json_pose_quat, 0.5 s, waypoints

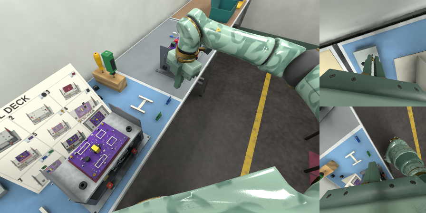R 484 -179 245, 2 10 -99, -89 -45 -6, 0. L 408 630 58, 1 0 -100, 26 -97 0, 8. Base. Camera 113 -17 645, 58 -14 -80, -24 -97 0
{"right": {"position": [0.484, -0.179, 0.245], "rotation": [0.049, -0.853, 0.520, 0.019], "gripper": 0.000}, "left": {"position": [0.408, 0.630, 0.058], "rotation": [0.002, 0.992, 0.130, 0.003], "gripper": 0.008}, "base": [0.000, 0.000, 0.000]}

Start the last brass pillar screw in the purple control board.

{"left": {"position": [0.330, 0.578, 0.128], "rotation": [0.001, 1.000, -0.013, 0.005], "gripper": 0.000}}
